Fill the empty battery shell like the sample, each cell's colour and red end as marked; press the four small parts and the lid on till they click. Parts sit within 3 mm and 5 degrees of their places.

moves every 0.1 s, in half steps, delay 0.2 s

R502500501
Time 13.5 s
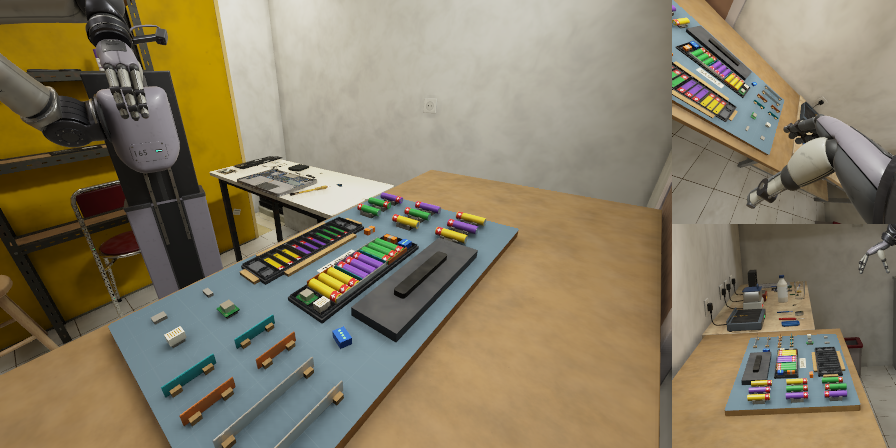C526 R415510393500600500550500414081t513490603i518589604m503590605r489590602e327470402

hold
Ri501500500r500491501
Rm501500500r500464495
R500498503i502500500m502500500r502447472
Rr502458456
Rr502482465
Rr501497483
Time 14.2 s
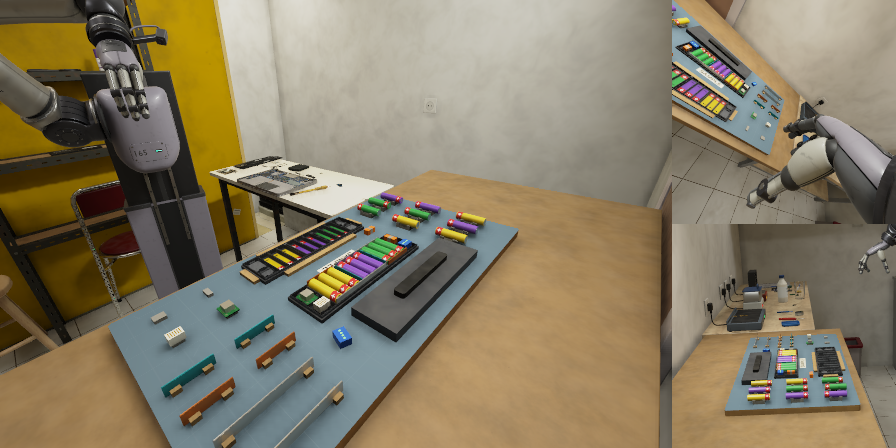C526 R415510393500600500550500414081t513490603i519589604m504590605r489564601e327470402

Rr500499494
Rr500500495
B503500504
B509499515
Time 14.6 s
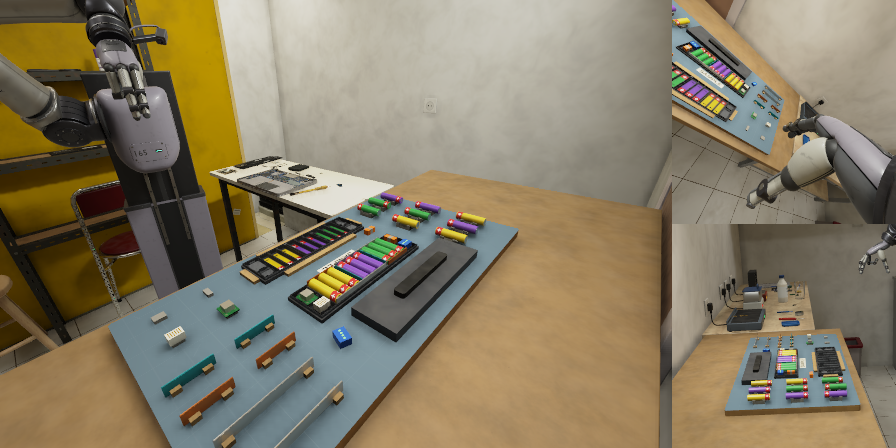C526 R415510393500600500550500414081t513489603i520589604m505590605r492533559e327470402

B519497531
B528496546
B536496558
B541496567
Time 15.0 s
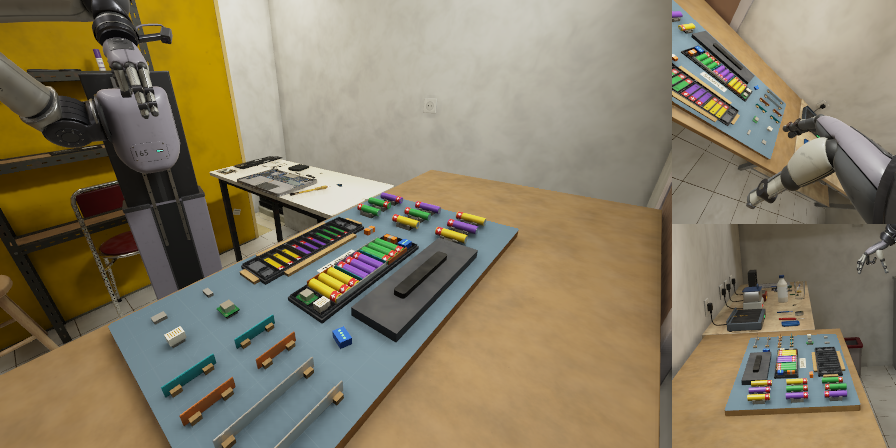C526 R419509393500600500554500416081t513489603i520589604m505590605r491534556e332470398

B544496572
B545496574
B544497572
B541497567
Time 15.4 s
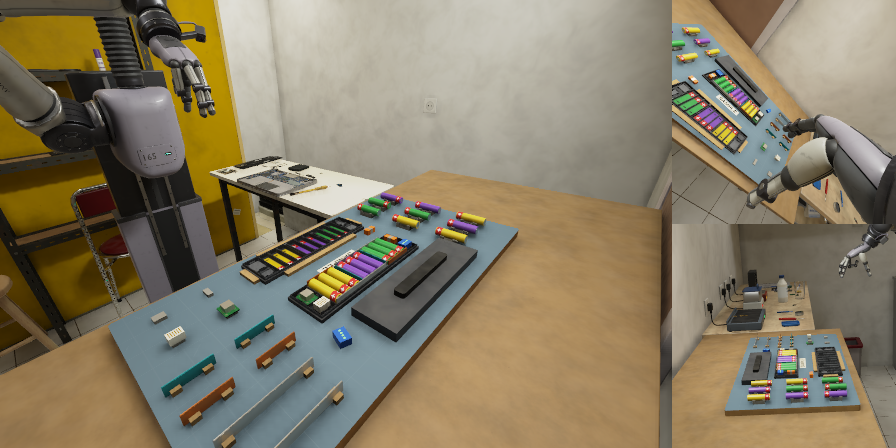C526 R444510391500600500569500427081t513489603i520589604m505590605r491534556e357470381

B536497559
B529496547
B520497533
B510499517
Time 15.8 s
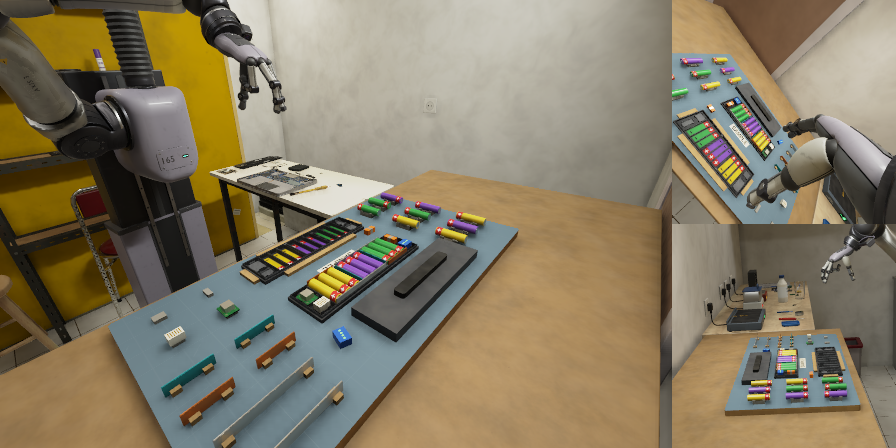C526 R470510395500600500582500442081t513489603i520589604m505590605r491534556e386470368

hold
hold
hold
hold
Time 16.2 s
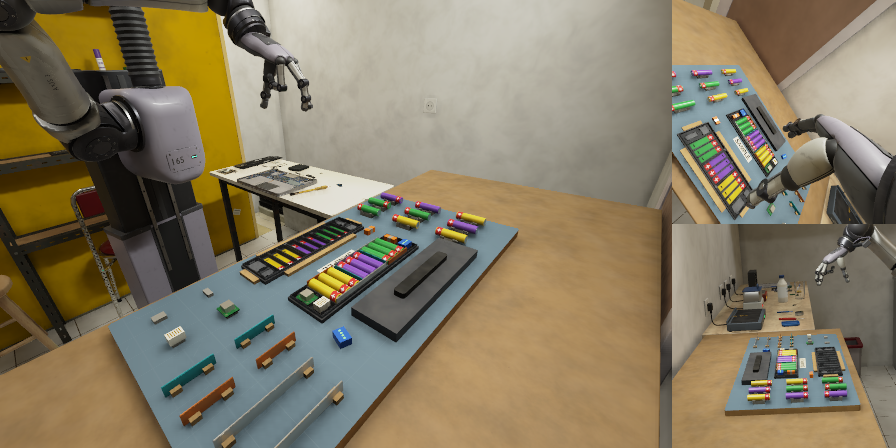C526 R478510397500600500585500447081t513489603i520589604m505590605r491534556e396470365

hold
hold
hold
hold
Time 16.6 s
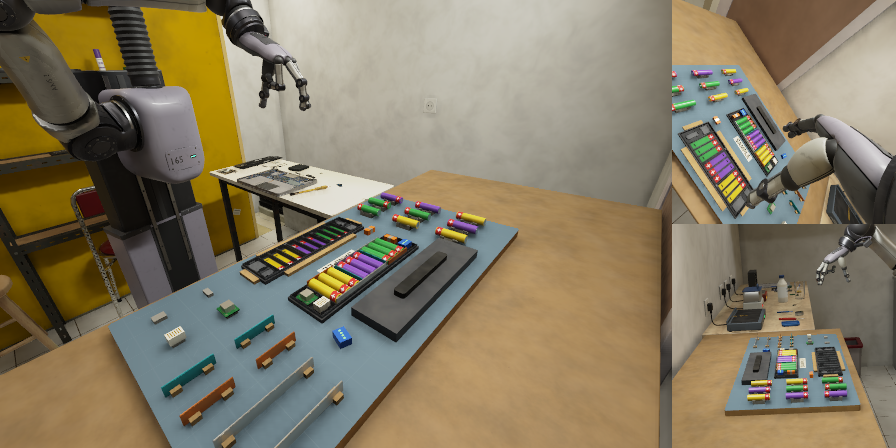C526 R477510397500600500585500447081t513489603i520589604m505590605r491534556e395470365

R502498501
R507498498501502496500
R515496491500506490500
R526492482501510483500
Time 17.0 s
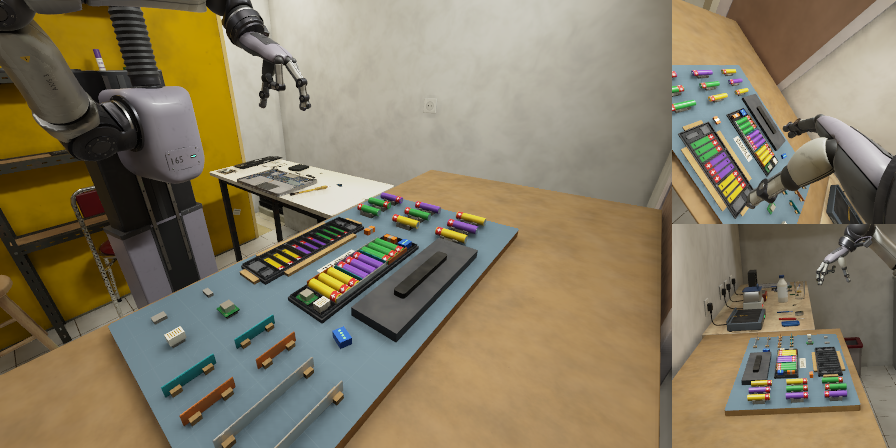C526 R477510398500600500585500447081t513489603i520589604m505590605r491534556e395470365

R538488474502514474500
R550482465504518465500e501512488
R560478458505520458500e502516484
R568472449505522451500e503520482
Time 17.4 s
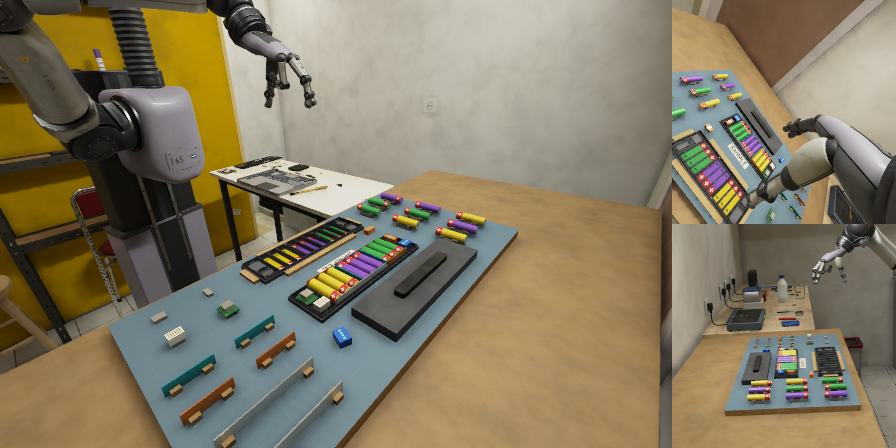C526 R481509395507600500582494444081t513489603i520589604m505590605r491534556e395471365

R574468444507520442500
R575462439509520436500
R576454438510516432500
R573450438510510429500
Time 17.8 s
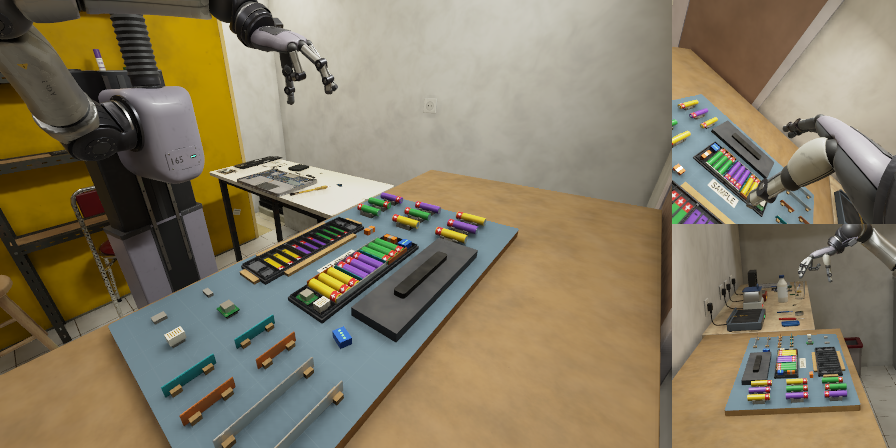C526 R492505387532595501572477434081t513489603i520589604m505590605r491534556e396473362

R568446442511504427500
R560444448511496427500e497530475
R553446458508486431500e496528476
R545450469505476435500e494526478
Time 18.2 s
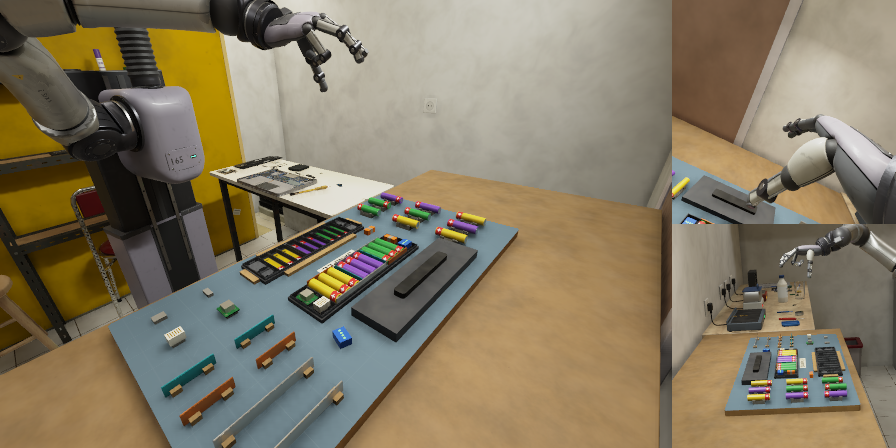C526 R504497377565576502554456428081t513489603i520589604m505590605r491534556e396477358

R536458483501466443500e494528478
R525470494497456455500e492526478
R516488502493450469500e490526480
R507512508488446486500e488522483
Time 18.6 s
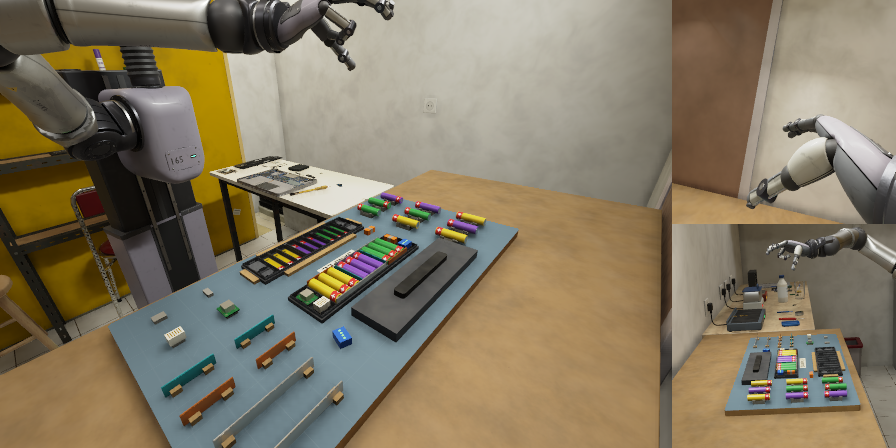C526 R512489371585551510543443430081t513489603i520589604m505590605r491534556e395482355

R499540504483446502500e488522483
R491568495480452520500e487520485
R483594479476460537500e485518486
R475616460475472552500e485516486
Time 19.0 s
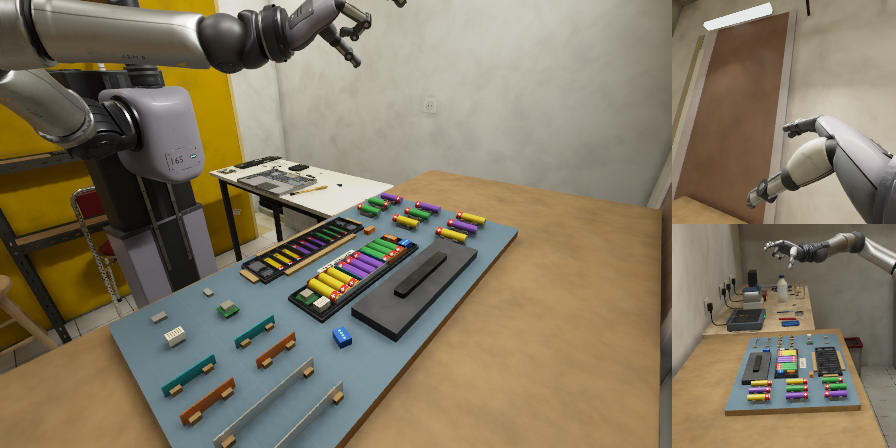C526 R515487372586538535552432447081t513489603i520589604m505590605r491534556e393485352

R468630437473484560500
R461640414473498568500e486514489
R451640396473510570500e487512490
R444632380473522570500e487512490
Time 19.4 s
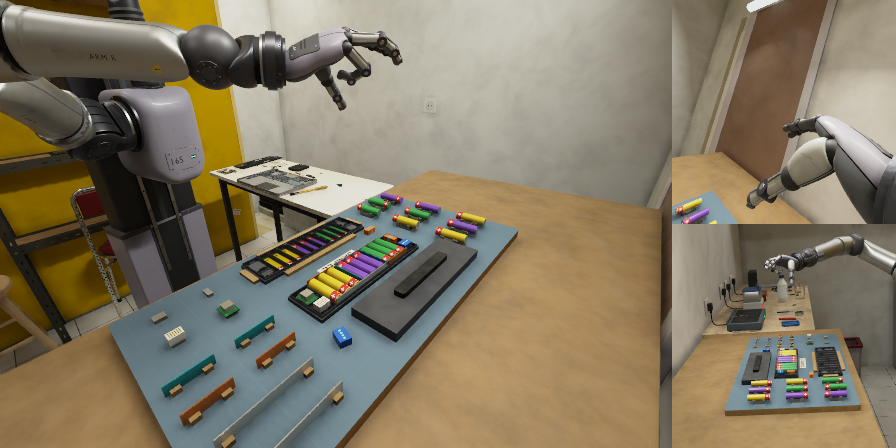C526 R511505367567561543574442467081t513489603i520589604m505590605r491534556e391488350

R435618369474534566500e487512490
R430604365473540560500e488510493
R426588364473544555500e489508494
R427570370473546548500e491506495
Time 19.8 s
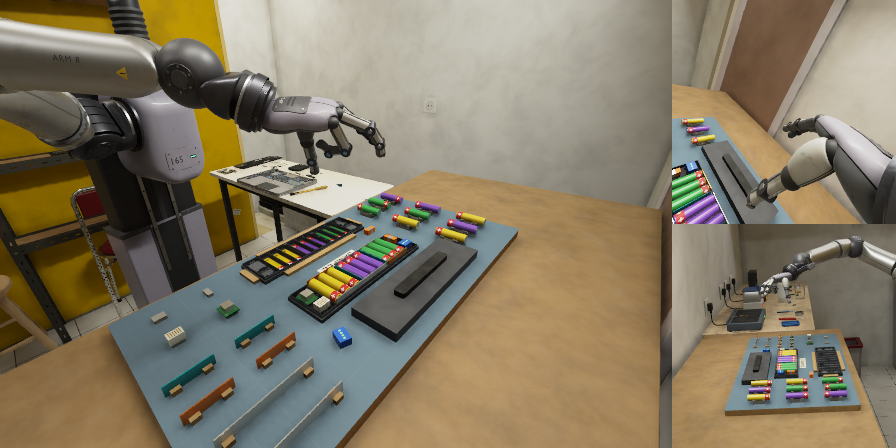C526 R502527349542586529589469466081t513489603i520589604m505590605r491534556e389490348

R429554379474546540500e494506495
R435540394477542533500e494506495
R443528410479538527500e495506496
R451518429482530519500e495504496
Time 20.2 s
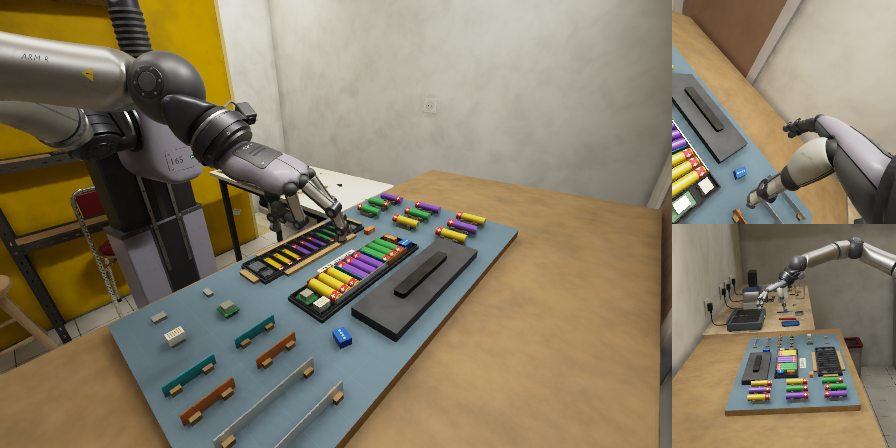C526 R490540327520597509584487448081t513489603i520589604m505590605r491534556e387492347

R462510448486524515500e498502499
R475504468e498502499
R487500485494508505500e500502500
hold
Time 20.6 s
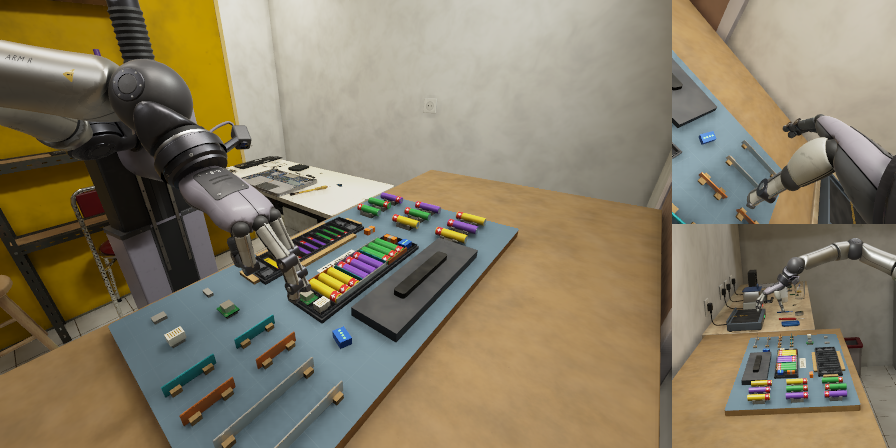C526 R481544314509600497575492434081t513489603i520589604m505590605r491534556e386493347

hold
R500498503
hold
hold
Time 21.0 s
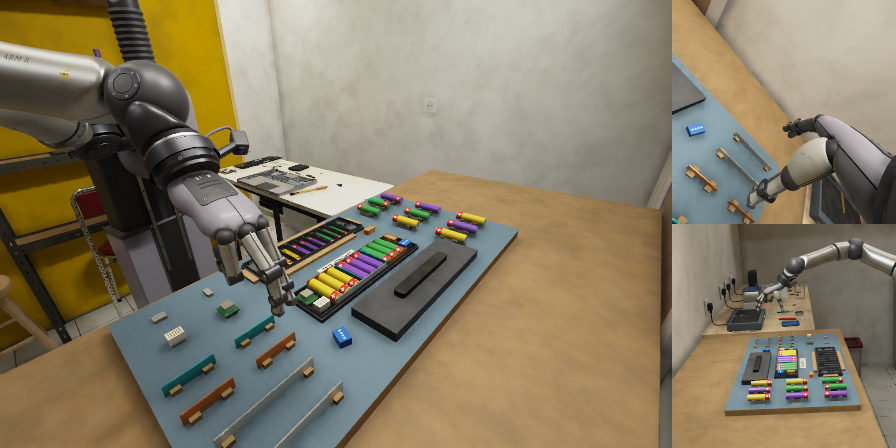C526 R479545312506600494573492432081t513489603i520589604m505590605r491534556e386493347

hold
hold
R501498506
hold
hold
R499496504
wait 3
R499502502t500504501i500494501m500496500
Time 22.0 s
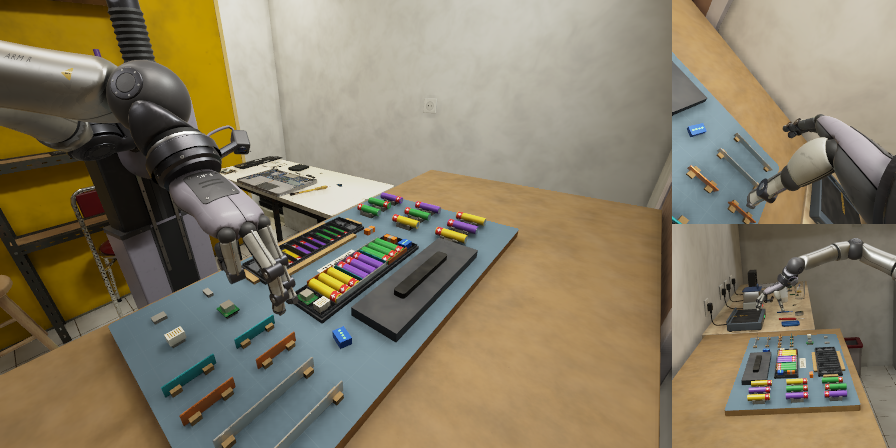C526 R479545312506600494573491432081t513489603i520589604m505590605r491534556e386493347

R500508500t500512501i500485501m500488500
R500516497m500488500
R499524494t500512500i500489500m500488500
R499532492t500511500i500489500m500488500
R500540490t500513500i500488500m500488500
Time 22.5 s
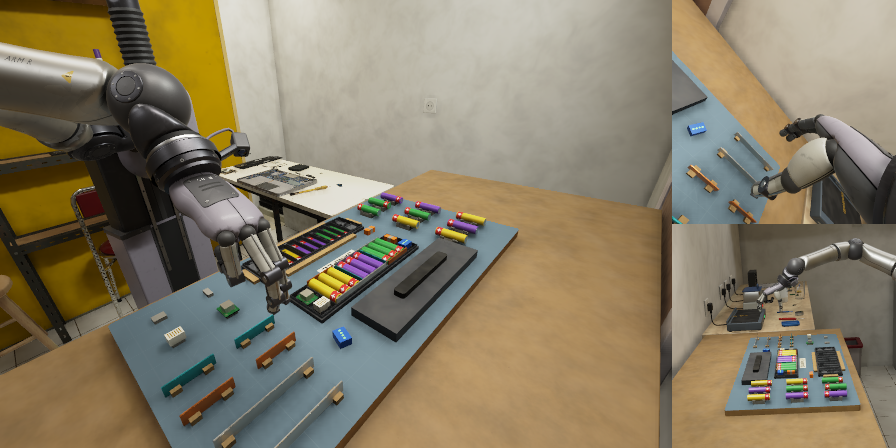C526 R479546312506600494573491432066t513499605i520576605m505580605r491534556e386493347

R501544488t500513500i500489500m500488500
R501546488t500511500i500487500m500488500
R500544487t500510500i500494500m500488500
R500546487t500509500i500494500m500495500
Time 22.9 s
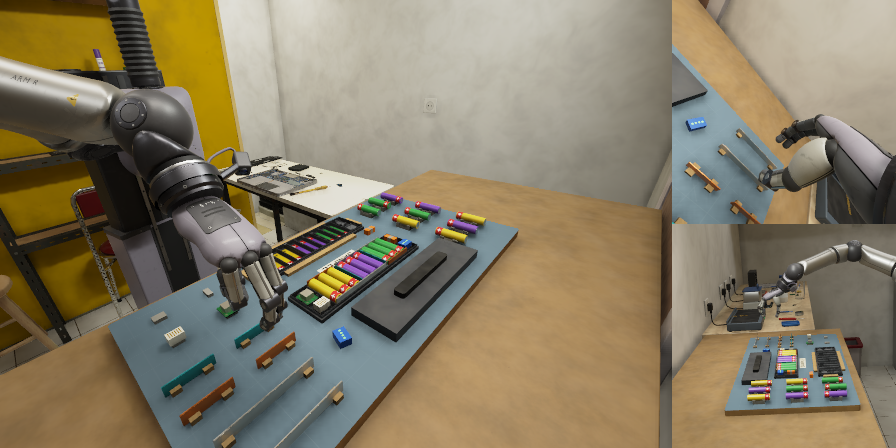C526 R479552310506600494573492432038t513514605i520562606m505565605r491534556e388495346

R500544487t500503500m500495500
R500546487t500502500i500499500m500499500
R500544487t501511497i499493498m500493498r500500499
R499546489t500502500i500499500m500499500r500501500
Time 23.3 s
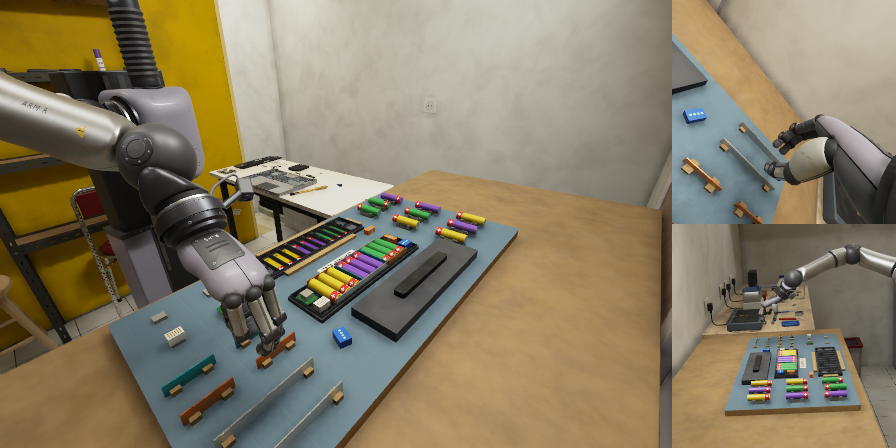C526 R479559308506600494573492432018t513524605i520554606m505555606r491534556e389498345

R499542492r500500501
R500536497r500500501
R500526500i500501500m500501500e504518495
R500518503
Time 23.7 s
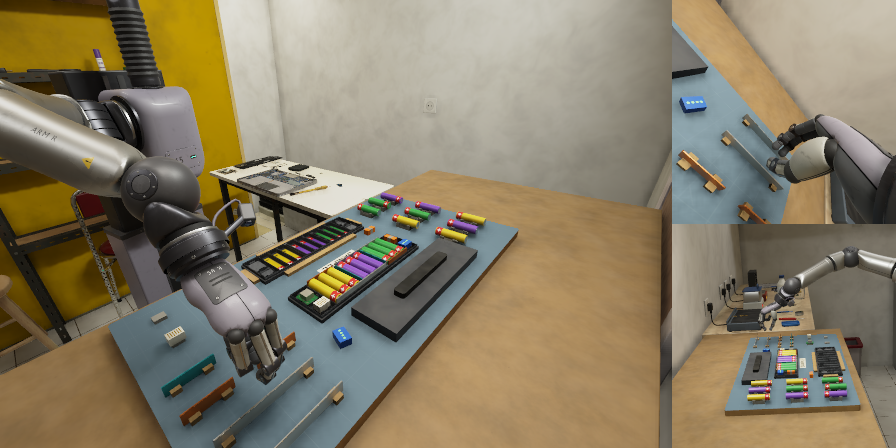C526 R479567305506600494573492432012t513527604i520551605m505552605r491534556e391501345

hold
R499504502
hold
hold
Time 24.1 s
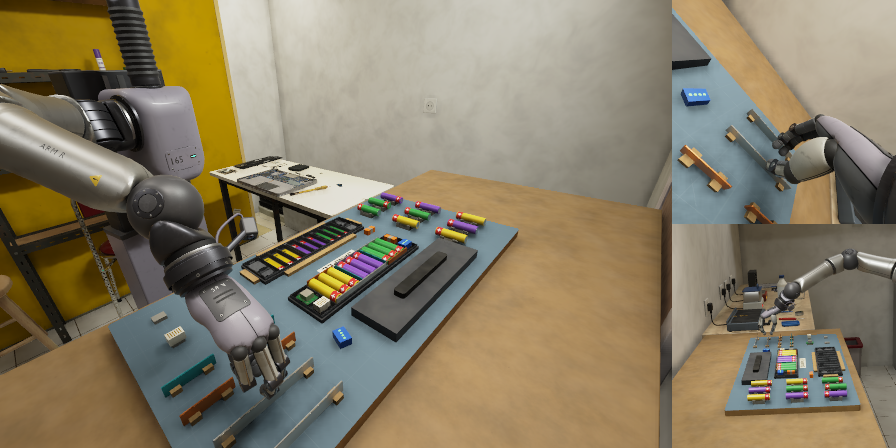C526 R479570305506600494573492432014t513526605i520552605m505553605r491534556e392503345

hold
R500510503
R502522501
R503532502
R502532501
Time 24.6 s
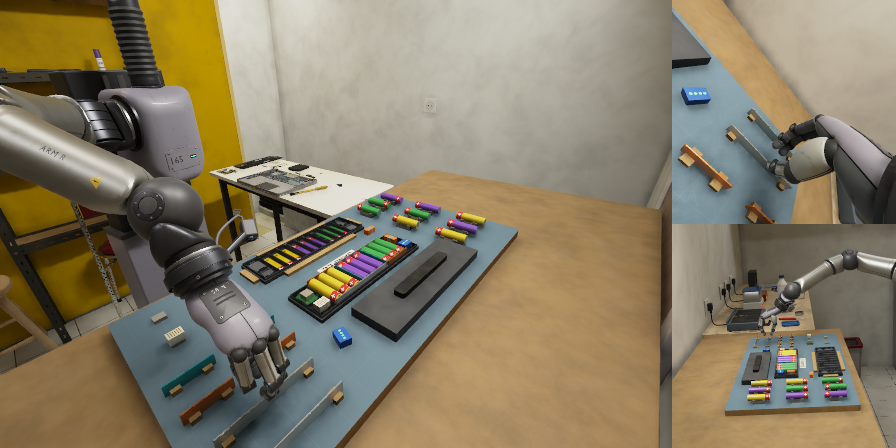C526 R479571305506600494573491432014t513526605i520552605m505553605r491534556e392503344

R500526503
R500518503501500498500
hold
hold
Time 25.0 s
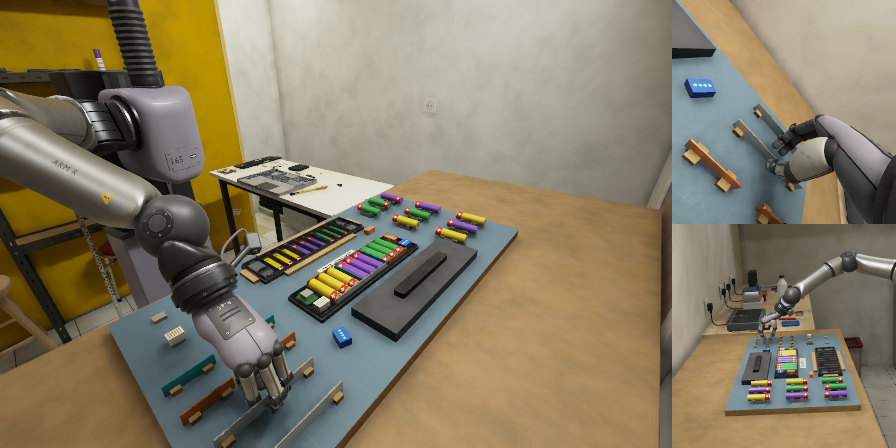C526 R480576305506600494573491432014t513526605i520552605m505553605r491534556e394505345

hold
R499498502t500505500i500496500m500496500
Rt500506500i500495500m500495500
Rt500506500i500494500m500495500
